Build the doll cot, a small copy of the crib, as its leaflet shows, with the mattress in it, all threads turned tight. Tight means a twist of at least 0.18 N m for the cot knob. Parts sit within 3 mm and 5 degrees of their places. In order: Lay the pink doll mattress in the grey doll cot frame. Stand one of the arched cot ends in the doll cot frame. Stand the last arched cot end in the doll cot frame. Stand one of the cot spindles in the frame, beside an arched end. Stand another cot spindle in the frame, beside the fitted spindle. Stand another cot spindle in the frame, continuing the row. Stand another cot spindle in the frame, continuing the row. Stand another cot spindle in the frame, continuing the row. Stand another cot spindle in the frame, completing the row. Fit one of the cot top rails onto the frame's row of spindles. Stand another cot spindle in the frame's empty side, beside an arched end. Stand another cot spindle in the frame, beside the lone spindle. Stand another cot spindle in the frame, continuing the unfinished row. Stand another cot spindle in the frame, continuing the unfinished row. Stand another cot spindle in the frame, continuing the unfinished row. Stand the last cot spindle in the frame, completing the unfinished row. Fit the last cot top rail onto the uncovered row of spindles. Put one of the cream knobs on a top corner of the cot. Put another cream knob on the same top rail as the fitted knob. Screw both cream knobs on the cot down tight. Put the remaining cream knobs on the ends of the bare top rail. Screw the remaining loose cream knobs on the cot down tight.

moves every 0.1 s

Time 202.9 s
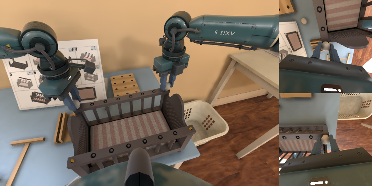C545 R526584342500600500588500547026e590524304 L447584320500600500488500401026e382523282 E500545

R499500500500544500495 L500500499500543500500
R499500500500555500500e499493499 L500500500500553500495e500501500
R499500500500557500500 L500500500500555500500
R499500500501556500500 L500500500500554500500
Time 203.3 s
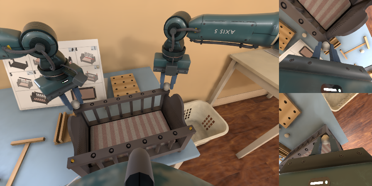C545 R526584342500600499597499476026e589522304 L447585320500600500426500433026e382524282 E500545

R499500500501556500500 L500500500500554501500
R499500500501556501500e499494499 L500501499500555501500
R499500500501557501500 L500501499499555500500
R499500500501556501500 L500501499499555500500e500500500
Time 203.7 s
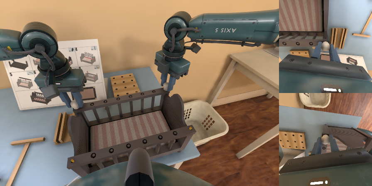C545 R526584342500600500549500413026e589520304 L447585320500600500400500505026e382526282 E500545

R499500500500556501500 L500501500499555500500
R499500501501557500500e498491498 L500501500500555500500
R500500501501556500500 L500501500500554500500
R500500501501556500500 L500501500500555500500
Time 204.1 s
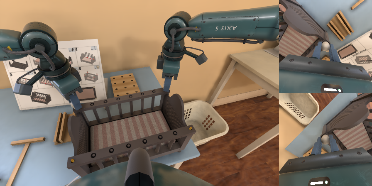C545 R526584342500600500469500405026e588517303 L447585320500600500434500575026e382527282 E500545

R500500501501556500500e497491498 L500501499500554501500e500501501
R500500501501556500500 L500501499500554501500
R500500501501557500500 L500501499499555500500
R500500501501557500500e496490498 L500501500499555500500
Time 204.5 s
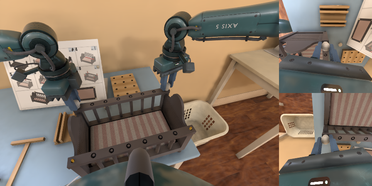C545 R526584342500600500410500457025e587514303 L447585320500600501507499600026e381528282 E500545

R500500501501557500500 L500501499499555500500
R500500501501556500500 L500501499499555500500e500500500
R500500501501556500500 L500501499499555501500
R501500501501556500500 L500501499499554501500
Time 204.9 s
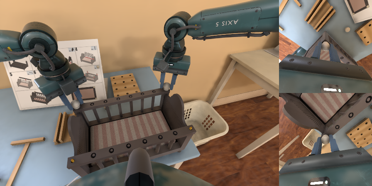C545 R526584342500600500404500527025e585510302 L447585320501600500570499572026e381529282 E500545

R501500501501556500500e493487497 L500501499499554500500
R501500501501557500500 L500501499499555500500
R501500502501556500500 L499501499500554501500
R501500502501556500500 L499501499500554501500e500501500
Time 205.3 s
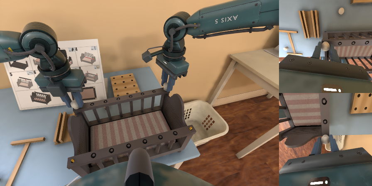C545 R526585342500600500464500593025e583505301 L447585320500600501600500490026e381530282 E500545

R501500502501552500500 L499501499499551501500
R501500502501534500500 L500501499499532501500
L500501499499512501500
hold
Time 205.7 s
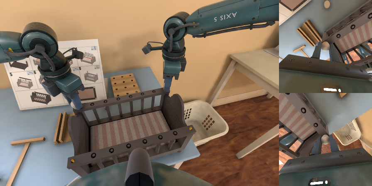C545 R526585342500600499513501599025e581503300 L447585320500600500584500445026e381531283 E500545

hold
R501499502501499500510 L500501500500499500510
R501500502501494500500 L500501500500494500509
R500500500500475500500 L500501500500476500500
